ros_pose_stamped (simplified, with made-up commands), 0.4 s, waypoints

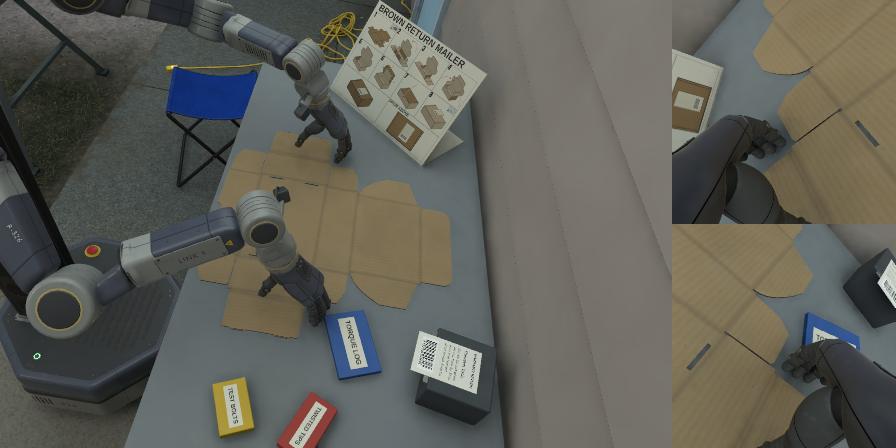R 593 -204 846, -23 -5 -97, 97 0 -23, 85, tips 15 -3 125, 21 96 126, 4 97 125, -12 98 122, -28 98 106. L 592 212 846, -24 5 -97, -97 0 24, 85, tips 15 3 125, 21 -97 125, 4 -97 125, -12 -98 122, -28 -98 105. Base. Camera 612 -671 1663, 4 63 -77, 98 11 15
right_pose: {position: {x: 0.5934, y: -0.2036, z: 0.8461}, orientation: {x: -0.701, y: -0.703, z: 0.102, w: 0.065}}
right_gripper: {position: 0.0849}
right_thumb: {thumb_x: 0.0150, thumb_y: -0.0034, thumb_z: 0.1247}
right_index: {index_x: 0.0208, index_y: 0.0964, index_z: 0.1255}
right_middle: {middle_x: 0.0041, middle_y: 0.0966, middle_z: 0.1253}
right_ring: {ring_x: -0.0124, ring_y: 0.0977, ring_z: 0.1216}
right_little: {little_x: -0.0281, little_y: 0.0982, little_z: 0.1055}
left_pose: {position: {x: 0.5920, y: 0.2120, z: 0.8462}, orientation: {x: 0.701, y: -0.702, z: -0.105, w: 0.067}}
left_gripper: {position: 0.0848}
left_thumb: {thumb_x: 0.0152, thumb_y: 0.0031, thumb_z: 0.1247}
left_index: {index_x: 0.0209, index_y: -0.0966, index_z: 0.1251}
left_middle: {middle_x: 0.0041, middle_y: -0.0968, middle_z: 0.1253}
left_ring: {ring_x: -0.0124, ring_y: -0.0979, ring_z: 0.1216}
left_little: {little_x: -0.0281, little_y: -0.0982, little_z: 0.1055}
base: {forward: 0.0000, left: 0.0000, turn_left: 0.000}

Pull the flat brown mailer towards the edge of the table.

right_pose: {position: {x: 0.5828, y: -0.1933, z: 0.8444}, orientation: {x: -0.696, y: -0.708, z: 0.103, w: 0.062}}
right_gripper: {position: 0.0846}
right_thumb: {thumb_x: 0.0152, thumb_y: -0.0034, thumb_z: 0.1247}
right_index: {index_x: 0.0209, index_y: 0.0964, index_z: 0.1251}
right_middle: {middle_x: 0.0041, middle_y: 0.0968, middle_z: 0.1253}
right_ring: {ring_x: -0.0125, ring_y: 0.0977, ring_z: 0.1217}
left_pose: {position: {x: 0.5798, y: 0.2021, z: 0.8444}, orientation: {x: 0.701, y: -0.702, z: -0.105, w: 0.067}}
left_gripper: {position: 0.0845}
left_thumb: {thumb_x: 0.0153, thumb_y: 0.0031, thumb_z: 0.1248}
left_index: {index_x: 0.0209, index_y: -0.0968, index_z: 0.1251}
left_middle: {middle_x: 0.0041, middle_y: -0.0963, middle_z: 0.1252}
base: {forward: -0.0006, left: -0.0002, turn_left: 0.000}
